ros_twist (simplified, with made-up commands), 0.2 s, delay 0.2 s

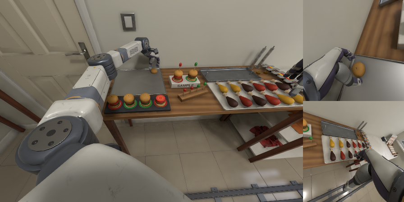R 613 -147 264, 0 0 -100, 100 0 0, 96, tips 15 -12 123, 21 106 124, 4 106 125, -13 107 122, -28 104 102. L 731 499 51, 0 0 -100, -100 7 0, 72, tips 15 -3 124, 23 -90 126, 7 -90 125, -10 -40 66, -21 -39 60. Base. Head 38 47. Camera 113 49 473, 54 42 -73, 61 -79 0

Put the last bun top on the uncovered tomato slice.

right_twist: {linear: {x: 0.000, y: 0.000, z: 0.000}, angular: {x: 0.00, y: 0.00, z: 0.00}}
right_gripper: {position: 0.096}
right_thumb: {thumb_x: 0.000, thumb_y: 0.000, thumb_z: 0.000}
right_index: {index_x: 0.000, index_y: 0.000, index_z: 0.000}
right_middle: {middle_x: 0.000, middle_y: 0.000, middle_z: 0.000}
right_ring: {ring_x: 0.000, ring_y: 0.000, ring_z: 0.000}
right_little: {little_x: 0.000, little_y: 0.000, little_z: 0.000}
left_twist: {linear: {x: 0.003, y: 0.002, z: -0.032}, angular: {x: 0.00, y: 0.00, z: 0.00}}
left_gripper: {position: 0.054}
left_thumb: {thumb_x: 0.001, thumb_y: -0.019, thumb_z: 0.000}
left_index: {index_x: 0.005, index_y: 0.028, index_z: 0.001}
left_middle: {middle_x: 0.000, middle_y: 0.020, middle_z: 0.000}
left_ring: {ring_x: 0.000, ring_y: 0.000, ring_z: 0.000}
left_little: {little_x: 0.000, little_y: 0.000, little_z: 0.000}
cmd_vel: {linear: {x: 0.000, y: 0.000}, angular: {z: 0.00}}
head: {pan: 0.00, tilt: 0.00}
